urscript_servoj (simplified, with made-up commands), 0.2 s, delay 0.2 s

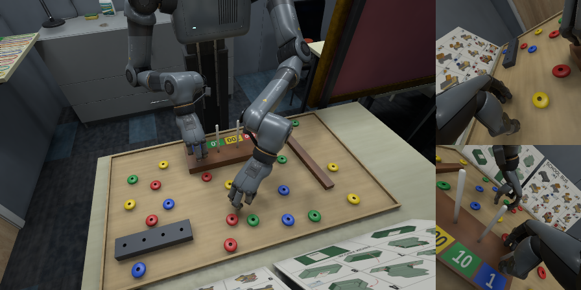R joints -6 21 -29 125 -1 -80 31, 459 -157 70, -6 0 -100, 100 5 -6, 32, tips 17 22 124, 26 71 125, 6 71 124, -13 40 67. L joints 48 12 -49 64 50 -52 -12, 645 -64 38, 2 1 -100, -55 84 0, 47, tips 17 -15 124, 26 -78 125, 6 -79 124, -13 -41 67. Torso joints 704. Base. Camera 979 -208 631, -68 15 -72, 26 96 -4
right: servoj([-0.1080, 0.3686, -0.4993, 2.1807, -0.0175, -1.3877, 0.5485])
right: rq_move(170)
right: set_thumb([0.017, 0.022, 0.124])
right: set_index([0.026, 0.071, 0.125])
right: set_middle([0.006, 0.071, 0.124])
right: set_ring([-0.013, 0.040, 0.067])
left: servoj([0.8341, 0.2076, -0.8493, 1.1189, 0.8655, -0.9009, -0.2069])
left: rq_move(131)
left: set_thumb([0.017, -0.015, 0.124])
left: set_index([0.026, -0.078, 0.125])
left: set_middle([0.006, -0.079, 0.124])
left: set_ring([-0.013, -0.041, 0.067])
set_torso([0.704])
set_base([0.000, 0.000, 0.0000])

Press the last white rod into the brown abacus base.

right: servoj([-0.0253, 0.3540, -0.4602, 2.3089, 0.0315, -1.5987, 0.5303])
right: rq_move(130)
right: set_thumb([0.017, 0.016, 0.124])
right: set_index([0.027, 0.078, 0.125])
right: set_middle([0.006, 0.079, 0.124])
left: servoj([0.8241, 0.2570, -0.8386, 1.1898, 0.9545, -0.9491, -0.3296])
left: set_index([0.026, -0.078, 0.124])
left: set_ring([-0.013, -0.041, 0.066])
set_base([0.000, 0.000, -0.0001])
